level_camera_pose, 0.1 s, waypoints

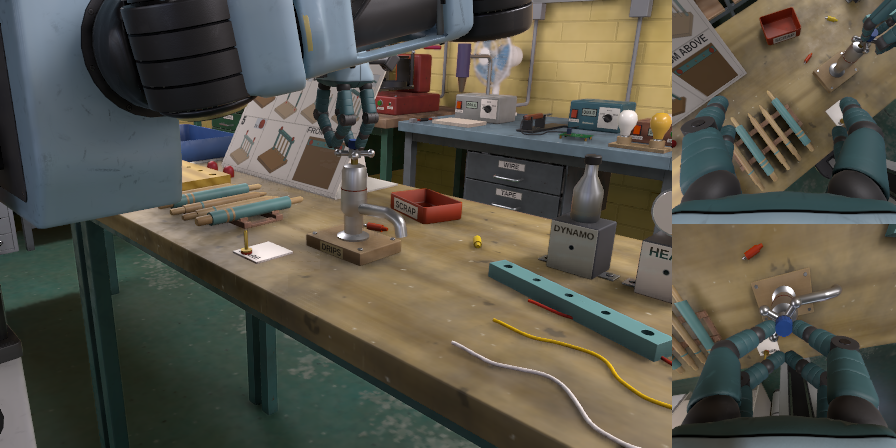R 13 137 859, 0 100 0, 51 0 -86, 13, tips 19 -15 131, 19 15 131, -19 7 128, -19 -6 128. L -163 59 1028, 59 81 5, 9 0 -100, 112, tips 19 66 131, 19 -66 131, -19 -66 131, -19 66 131. Base. Camera 1174, 0 30 95, 100 -1 0
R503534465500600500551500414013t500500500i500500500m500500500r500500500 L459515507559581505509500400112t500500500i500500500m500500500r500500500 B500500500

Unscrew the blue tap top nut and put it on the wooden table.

R506534463500600500593500464000t500510496i500484494m500495498r500503499
